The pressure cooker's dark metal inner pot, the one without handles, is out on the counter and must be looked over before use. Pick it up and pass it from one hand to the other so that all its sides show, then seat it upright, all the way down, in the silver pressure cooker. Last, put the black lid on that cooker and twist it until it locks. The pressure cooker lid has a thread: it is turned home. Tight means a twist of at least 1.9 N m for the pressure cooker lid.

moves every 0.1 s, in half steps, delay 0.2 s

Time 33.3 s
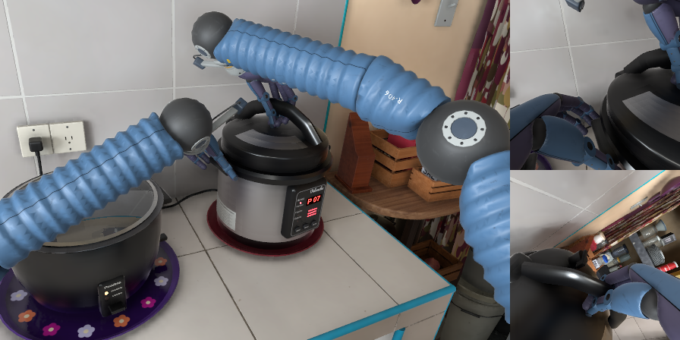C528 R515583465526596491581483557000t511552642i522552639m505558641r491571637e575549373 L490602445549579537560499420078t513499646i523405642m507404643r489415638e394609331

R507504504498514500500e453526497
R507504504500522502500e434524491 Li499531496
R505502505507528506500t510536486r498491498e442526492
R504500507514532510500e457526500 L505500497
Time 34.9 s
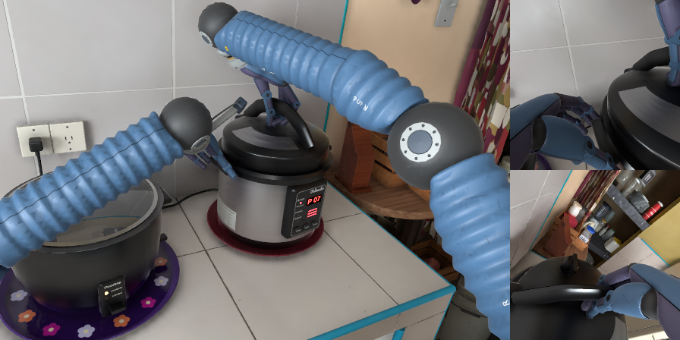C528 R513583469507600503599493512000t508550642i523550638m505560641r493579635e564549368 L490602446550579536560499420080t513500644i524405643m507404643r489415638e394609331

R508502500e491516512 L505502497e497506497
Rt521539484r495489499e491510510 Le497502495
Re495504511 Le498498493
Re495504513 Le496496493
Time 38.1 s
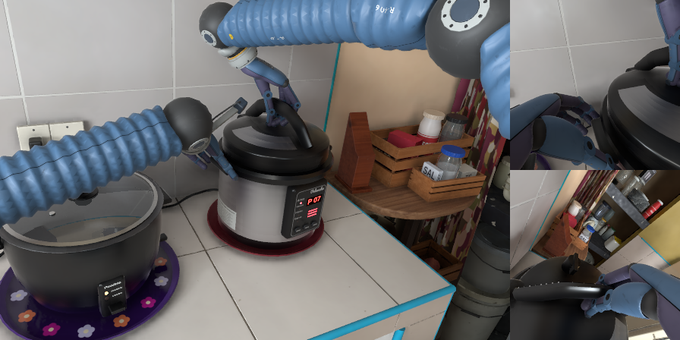C528 R513583469506600504599493511000t511550642i524550638m506559641r492578635e568512371 L490603446550579536560499420078t513498646i524405642m508404643r489415638e392579321

hold
hold
hold
R507498504507518506500
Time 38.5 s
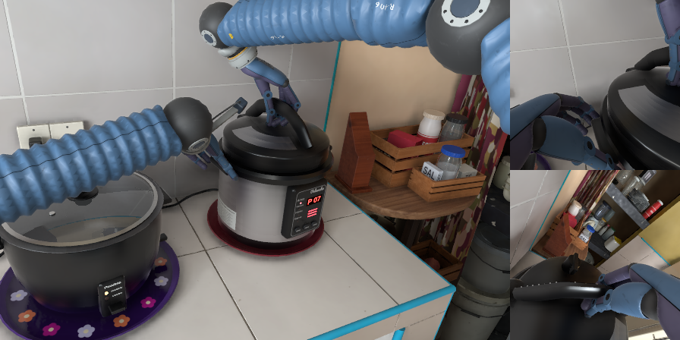C528 R513583469506600504599493511000t511550642i524551638m506559641r492578635e568511371 L490603446550579536560499420078t513498646i524405642m508404643r489415638e392578321

R507498504505526505500e488548526
R509498506505532505500e490562535
R508498508505538505500t521541483m500490496r494488499e486572532
R509498506505534505500i496488495r493490500e479568526
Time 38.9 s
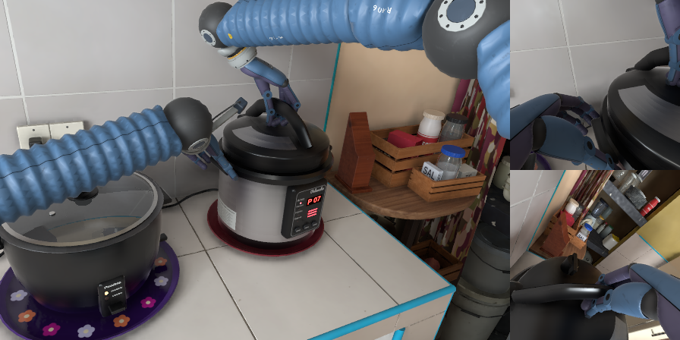C528 R513583469507600503600493506000t511549642i524550638m506559641r493580635e567513373 L490603446550579536560499420078t513498646i524405642m508404643r489415638e392578321

R509498504505530505500i496489496r492493500e479560520
R503490495502496500500e483512502 L503496497500500500500
R503490495500492500500r491492500e482504498
R505490497i496486494r493486499
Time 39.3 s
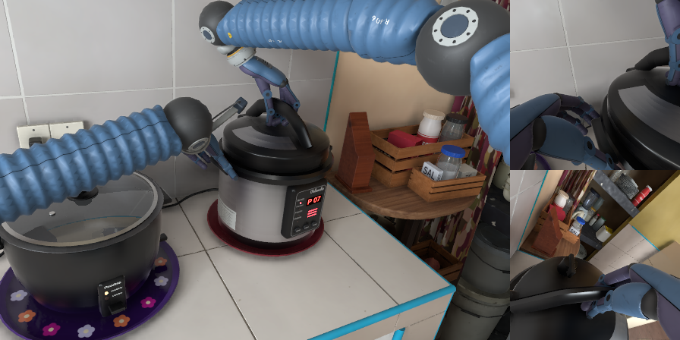C528 R513583470506600504600494495000t508550642i523550638m507561641r495586635e568519376 L490603446550579536560499420078t513498646i524405642m508403643r489415638e392578321

Lt504462501i497532496
hold
R504490499502516500500
R506490501502522500500
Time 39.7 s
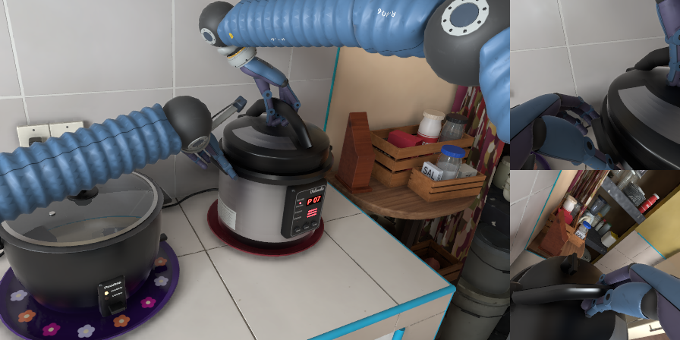C528 R513583469506600503600494505000t510550642i523552639m507560641r492583635e569515375 L490602446550579536560498420078t512498646i524405642m507404643r489415638e392578321

R506490501504526501500e473560520
R505490503504526501500r494490500e474564523
R508490502502526500500r493492501
R506490501
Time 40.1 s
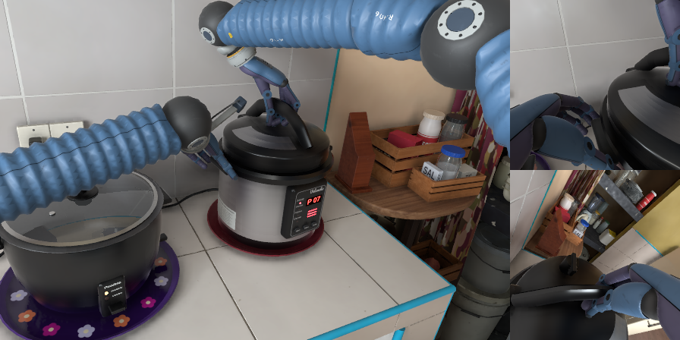C528 R513583470506600503600494501000t510551642i523551639m507561641r493584635e569517376 L490602446550579536560498420078t512498646i523405642m507404643r489415638e392578321

R506490501502522500500r492489500
hold
R506490501502522499500r492490500
R505490495501500502500 L503496497500500500500
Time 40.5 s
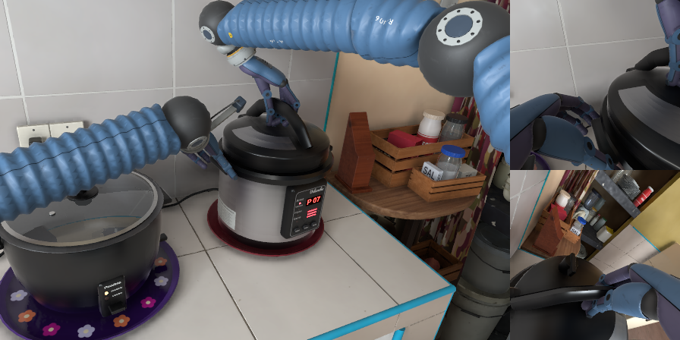C528 R513583470506600503600494497000t509551642i523551639m507561641r494587636e569519377 L490602446550579535559498419078t512498646i523405642m507404643r489415638e392578321

Rr492491500
Rr494485498
L503496497
hold
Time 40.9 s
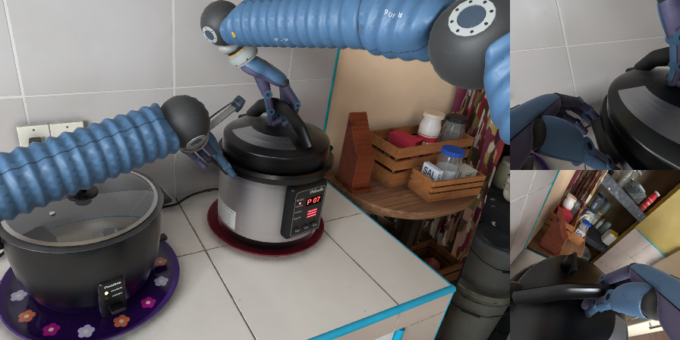C528 R513583469505600503600495504000t511551642i523552639m507561641r492584636e572517376 L490602446551579535559498419078t512498646i523405642m507404643r489415638e392578321

R504490499502514500500 L503496497500500500500
hold
hold
hold
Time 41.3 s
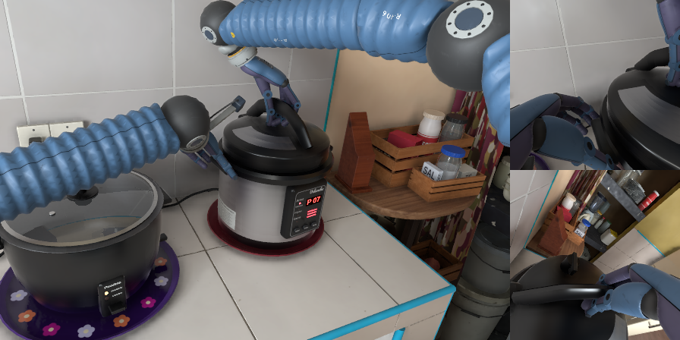C528 R513583469505600502600495503000t511551642i523552639m507561641r492583635e571517377 L490602446551579535558498419078t512498646i523405642m507404643r489415638e392578321

R505496497500506498500t515528491i497489496m499492498r497491500e486534509 Lt504473501i499523498m499515498
R503496495500496498500t505508498i499497499m500498499r499497500e499530514 Lt501492501i500507500m500504500
R504496493502490500500t499500500i499500500m500501500r500501500e513522515 Lt500500501i500499500m500499500
R504496493500484500500t499499500i499500500e517520514 Lt500498501r500499500
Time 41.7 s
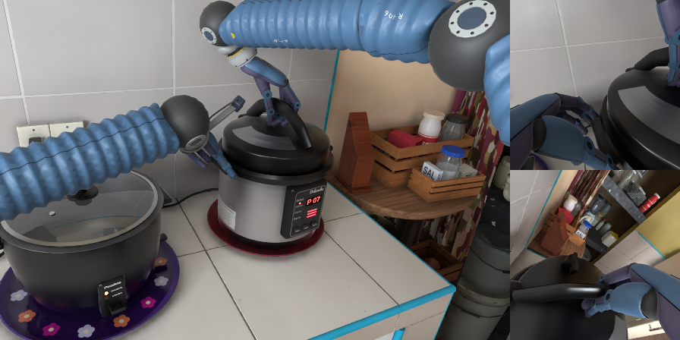C528 R513583469505600503600494506000t511550642i524552639m506561642r492582635e572517377 L490602446551579535558498419080t512500645i523405642m507404643r489415638e392578321

R502496490500480500500i499499499m500501500r500502500e519516515 Lt500499498r500498500
R503498488500478500500t500499500i500499499m500501500r500502500e523514516 L502496499t500500498i499500500m500499500r500498500
R503496488500478500500t500497501i500501499m500503500r500504500e518510512 Lt500503499i500497500m500497500r500496500
R503496488500478500500t501486502i500507500m500507500r500507501 L502496499t500512499i500493500m499493500r500491500
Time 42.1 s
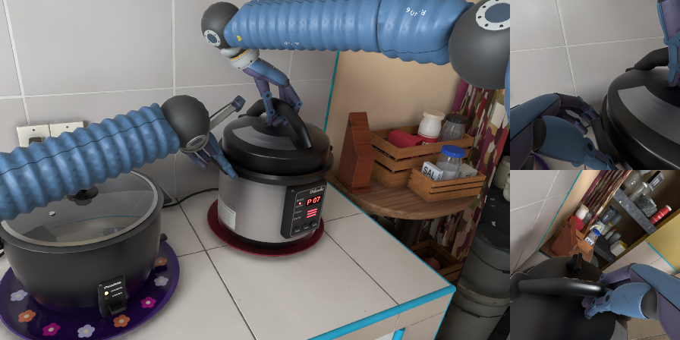C528 R513583468505600504598495521000t511549642i524556640m506562642r492584635e580517379 L490602446551579535558498419085t512503644i523403642m507402643r489413638e392578321

R500498490500482500500t502473502i500513501m500510500r499510502 L499488496t502522496i500490500m499491500r500485500
R502496492500488500500t503461501i499518502m500511500r498511502 L494478490502498500500t503519496r500483500
R501482494500494500500t504460498i499515502m500511500r498511501 L487468487t502509498i500497500
R503466497t503463495i499511501m500511500r499511500 L483460486t501502499m500500499
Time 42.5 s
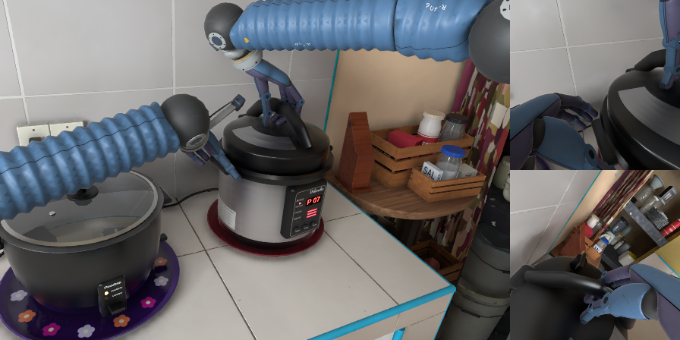C528 R513583467504600505594494534020t513534644i524566640m507571642r492593637e586515380 L490601446551579535559498419110t513519641i523394642m506393643r489400638e391578320

R504450499t501484497i500508500m500510500r499511500 L479448483
R509440498t498498499i500509500m499510500r499509500 L476442478e488472483
R513436487t498501500i500510500m499511500 L475440476t500501500
R517436473t499498499i500510500m500511500r500502500 L477438476
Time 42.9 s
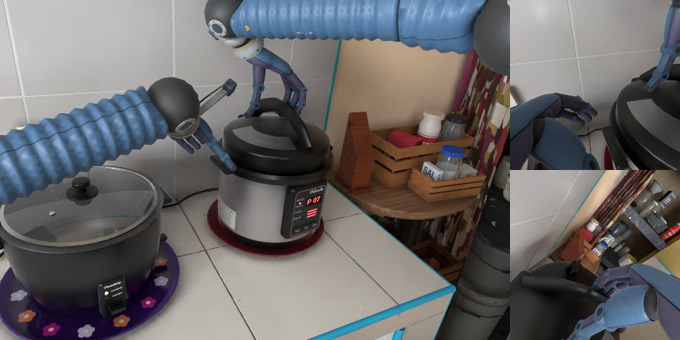C528 R513575467504600505593494536071t517498642i523582642m507586642r490608637e587512379 L485593443551578536559498419116t515523640i523392642m506392642r489392638e389575317

R523444456i500505500m500506500 L480448481
R528448445i500501500m500501500 L483456486
R524458450i500498500m500497500 L488468489
R517470465i500497500m500497500 L494478490
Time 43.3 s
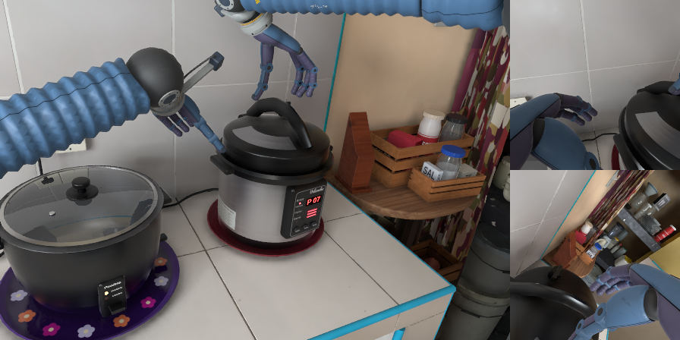C528 R517563461504600505593494536081t515498643i523593642m506597642r489612637e592504376 L479581438551578536559499420116t515524640i523392642m506392642r489392638e386569312

R509484481498500500500m500497500 L497486495
Rt500500501i500497500m500497500
Rt499494499m500497500
Rt500499500i500497500m500497500
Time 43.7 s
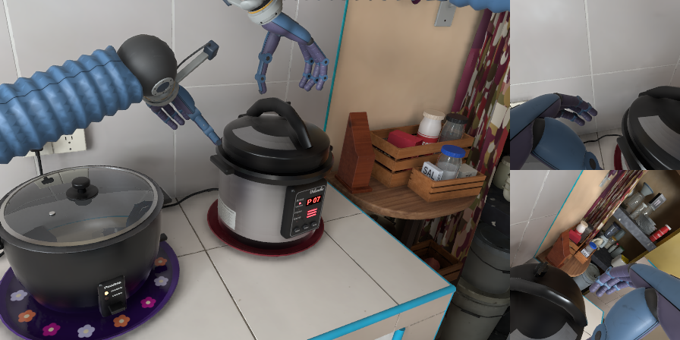C528 R519558454504600505593494536079t515497642i523590642m506594642r489612637e598498373 L478578437551578536559498419116t515524640i523392642m506392642r489392638e384568311

Rt500497499
Rm500498500r500499500
R507494498t500502500m500497500r500498500
Rt500499500m500497500r500498500 L505494497
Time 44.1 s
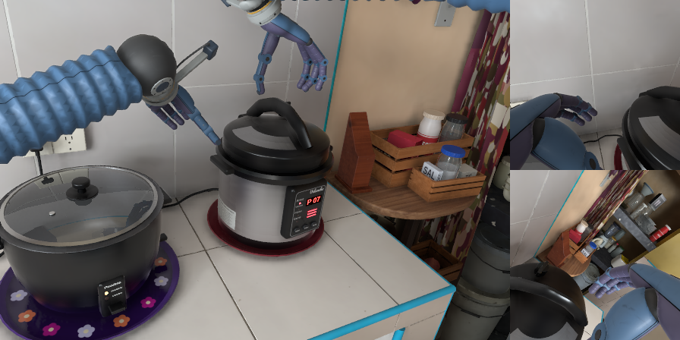C528 R519558454504600504593494536079t515494642i523587642m506590642r489612637e598498373 L478578437551578536559498419116t515524640i523392642m506392642r489392638e384568311

R505496497t500502500m500497500r500498500
Rt500499500r500497500
Rt500505498r500497500
Rr500497500
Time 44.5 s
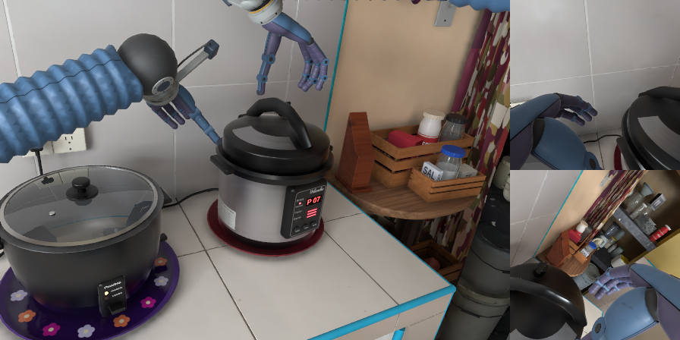C528 R520558454504600504593494536080t514491644i523586642m506587642r490609637e598498373 L478577437551578536559498419116t515524640i523392642m506392642r489392638e385568311

Rt500503500r500497500
hold
Rr500497500
hold
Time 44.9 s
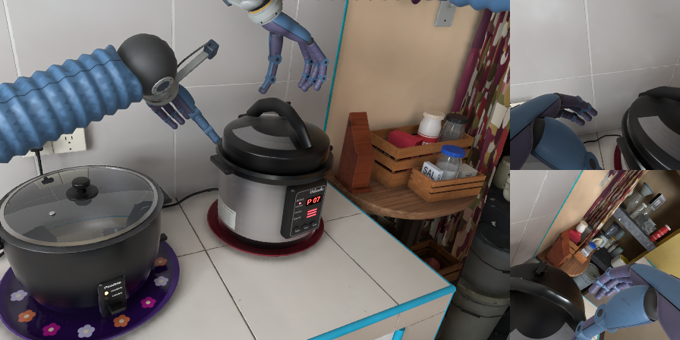C528 R520558454504600504593494536074t515497642i523586642m506586642r490605637e598498373 L478577437551578536559498419116t515524640i523392642m506392642r489392638e384568311

Rr500497500
Rr500497500
Rr500497500
Rr500497500
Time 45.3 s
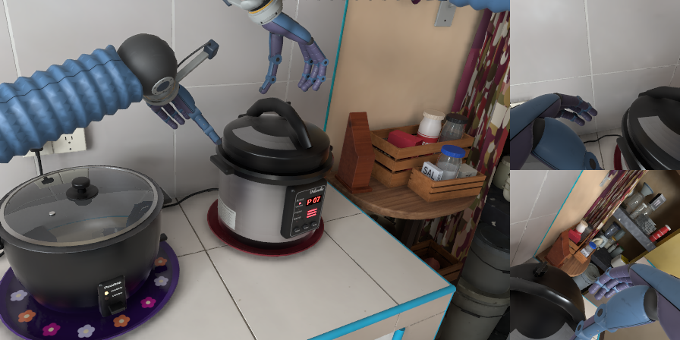C528 R520558454504600504593494536074t515497642i523586642m506586642r490602637e598498373 L478577437551578536559498419116t515524640i523392642m506392642r489392638e384568311

hold
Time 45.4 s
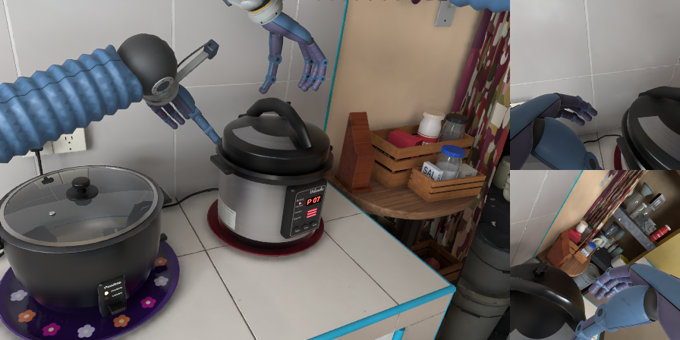C528 R520558454504600504593494536074t515497642i523586642m506586642r490601637e598498373 L478577437551578536559498419116t515524640i523392642m506392642r489392638e384568311

Rr500498500
Rr500497500
Rr500497500
Rr500497500
Rr500497500
Rr500497500
Rr500497500
hold
Rr500498500
Rr500497500
hold
Rr500497500
done
